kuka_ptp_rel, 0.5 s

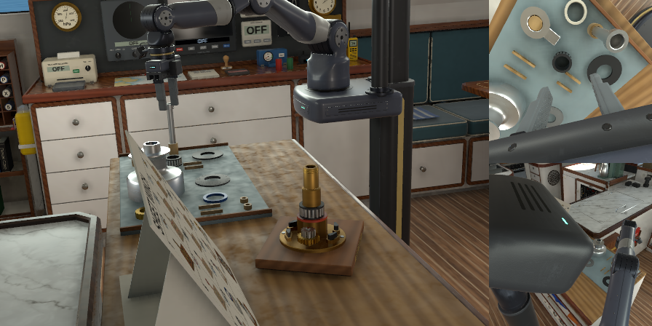R joints -31 70 19 2 91 65, 625 355 1035, -3 2 -100, -55 -84 0, 53. Torso joints 581. Base. Camera 715 1985 1368, -16 -94 -30, -98 19 -6

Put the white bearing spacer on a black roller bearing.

PTP_REL {A1 8.88, A2 4.06, A3 -4.40, A4 4.81, A5 1.84, A6 5.10}
